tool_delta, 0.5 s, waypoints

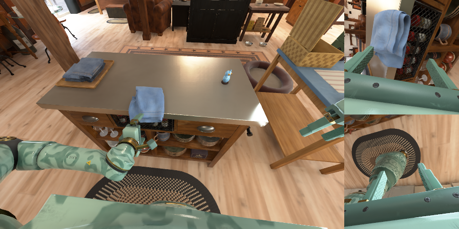R 426 322 182, -18 98 3, 98 18 -10, 66. L -134 462 290, 10 49 87, -4 87 -49, 110. Base. Head 6 52. Camera 1406, 0 78 62, 100 0 0

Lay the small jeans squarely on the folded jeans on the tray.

R500499499498500500500 L501513523537501500500 B500500500
